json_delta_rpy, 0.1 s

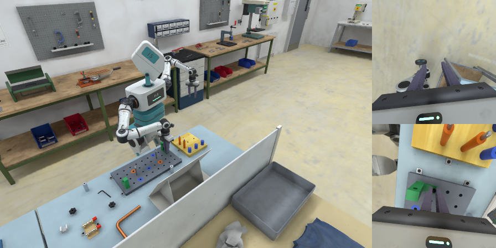R 401 -214 45, -1 -1 -100, 99 -16 0, 12. L 201 470 183, 0 0 -100, 99 17 0, 50. Base. Camera 1253 -1160 1147, -47 68 -56, 83 56 -2

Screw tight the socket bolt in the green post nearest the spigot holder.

{"right": {"rotation": {"roll": 0.0, "pitch": -0.2, "yaw": -12.6}, "grip": 0.00}}
